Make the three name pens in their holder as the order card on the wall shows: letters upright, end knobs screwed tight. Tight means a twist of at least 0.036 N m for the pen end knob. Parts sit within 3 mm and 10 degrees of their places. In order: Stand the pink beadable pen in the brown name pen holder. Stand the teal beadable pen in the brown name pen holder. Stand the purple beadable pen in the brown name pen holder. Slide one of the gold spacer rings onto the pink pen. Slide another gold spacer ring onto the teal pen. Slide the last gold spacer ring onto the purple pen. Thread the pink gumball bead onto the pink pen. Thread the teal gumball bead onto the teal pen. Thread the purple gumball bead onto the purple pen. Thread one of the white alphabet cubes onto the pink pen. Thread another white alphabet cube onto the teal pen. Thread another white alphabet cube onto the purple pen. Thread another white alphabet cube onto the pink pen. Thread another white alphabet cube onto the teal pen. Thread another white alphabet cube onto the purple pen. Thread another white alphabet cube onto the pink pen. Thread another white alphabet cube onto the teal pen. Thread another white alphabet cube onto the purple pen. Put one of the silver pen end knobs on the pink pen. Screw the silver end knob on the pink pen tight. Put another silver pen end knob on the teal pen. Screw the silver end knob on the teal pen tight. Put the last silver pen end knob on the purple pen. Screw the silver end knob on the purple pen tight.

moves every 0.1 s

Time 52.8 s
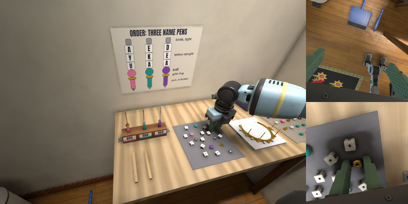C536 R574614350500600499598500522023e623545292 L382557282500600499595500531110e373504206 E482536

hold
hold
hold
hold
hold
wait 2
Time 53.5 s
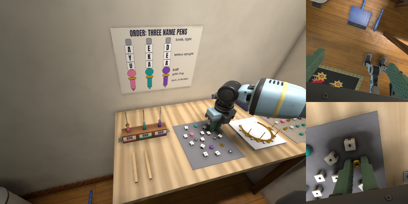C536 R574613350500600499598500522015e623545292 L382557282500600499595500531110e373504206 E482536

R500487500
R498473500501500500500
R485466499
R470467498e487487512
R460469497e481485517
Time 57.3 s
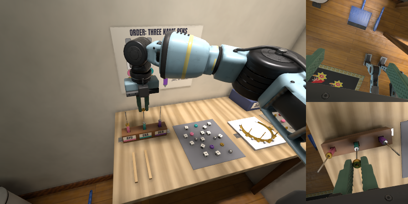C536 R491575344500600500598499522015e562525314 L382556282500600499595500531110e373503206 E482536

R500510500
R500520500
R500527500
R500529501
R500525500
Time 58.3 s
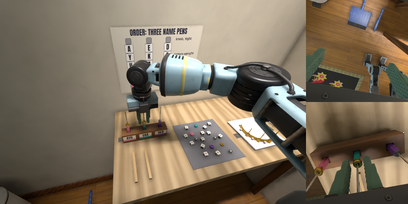C536 R491592344501600500598499522023e562534316 L382556282500600499595500531110e373503206 E482536

hold
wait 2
R504497487e509494499 Le500500500
R510494475e518490499
R522495472500500501500
R534498476
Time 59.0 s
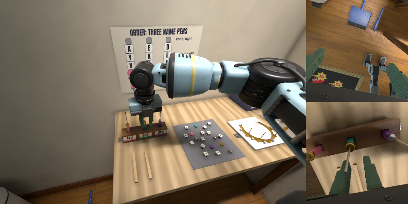C536 R496590336500600501598500522023e570532315 L382556282501600499595500531110e373503206 E482536

R544502486
R550505495
R553507498e549504489
R553507498e548504485
R552506499e546505482
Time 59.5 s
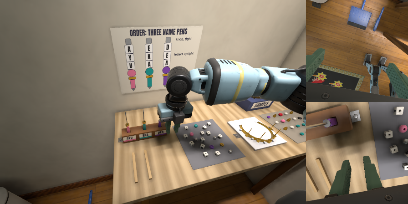C536 R522593331499600500598501522023e596534309 L382556282500600499595500531110e373504206 E482536

R552506499e544506480
R552506499e543506476
R552506499e541506474
R552506499e539506471
R552506499
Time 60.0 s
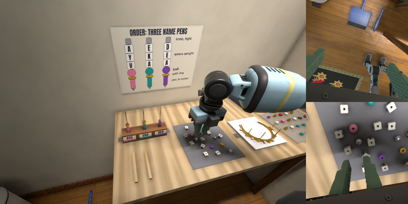C536 R550596330499600500598501522023e619537296 L382556282501600499595500531110e373503206 E482536

R552507499
R549509499
R539511499
R527513499
R515513500
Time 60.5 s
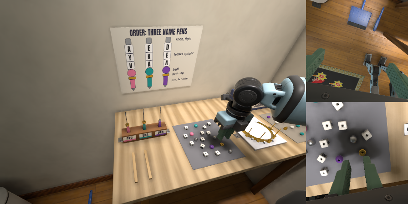C536 R573602330499600500598501522023e633542281 L382556282500600499595500531110e373503206 E482536

R506510500
hold
R500501500
hold
hold
R500508501
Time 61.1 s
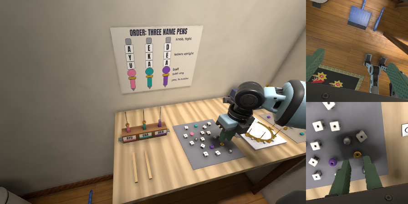C536 R575604330500600500598500522023e634543280 L382556282500600499595500531110e373503206 E482536

R500515501
R500517500
R500516500
R500512500
R500508499
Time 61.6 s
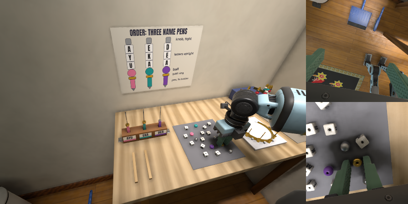C536 R575612330500600500598500522023e633544281 L382556282500600499595500531110e373503206 E482536

hold
hold
R500500500500500500477
hold
hold
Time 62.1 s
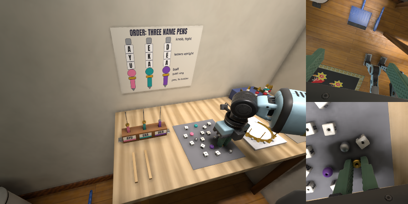C536 R575613330500600500598500522015e633545281 L382556282500600499595500531110e373503206 E482536

hold
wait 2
R500485500
R497469501500500499500
R482463505e491487513
R466466509e480485526
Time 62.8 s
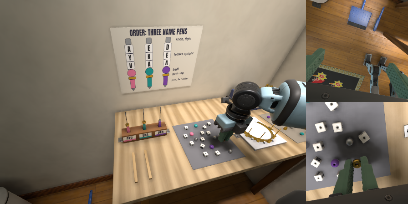C536 R572603331500600500598500522015e632542283 L382556282500600499595500531110e372504206 E482536

R457469513e472485532
R454472513e467485532
R453472513
R454472512
R453472513
